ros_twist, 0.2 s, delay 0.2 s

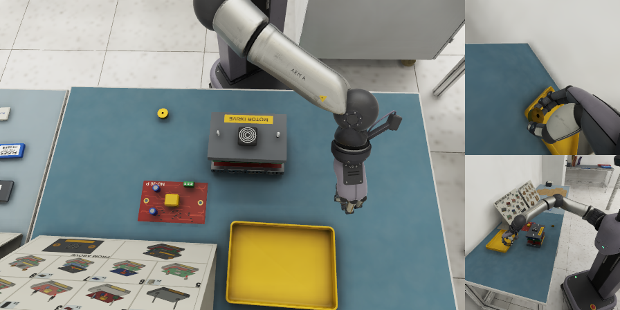R 662 -217 117, -1 1 -100, 91 -41 -2, 19, tips 13 23 104, 20 56 106, 5 55 105, -8 36 47. Base. Camera 717 -472 775, -34 13 -93, 47 88 -5

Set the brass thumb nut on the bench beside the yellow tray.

twist: {linear: {x: 0.044, y: 0.010, z: -0.133}, angular: {x: 0.00, y: 0.00, z: 0.00}}
gripper: {position: 0.005}
thumb: {thumb_x: 0.000, thumb_y: 0.000, thumb_z: 0.000}
index: {index_x: 0.000, index_y: 0.000, index_z: 0.000}
middle: {middle_x: 0.000, middle_y: 0.000, middle_z: 0.000}
ring: {ring_x: 0.000, ring_y: 0.000, ring_z: 0.000}
cmd_vel: {linear: {x: 0.000, y: 0.000}, angular: {z: 0.00}}
